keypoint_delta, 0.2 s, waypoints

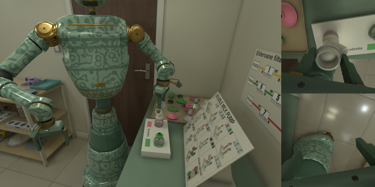R -412 503 522, 0 100 0, -96 0 -27, 110. L 119 387 727, -1 100 5, -47 4 -88, 51. Base. Camera 1366, 0 40 91, 100 0 0

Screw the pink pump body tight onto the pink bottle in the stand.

R500500500 L498503498489500525519501473 B500500500
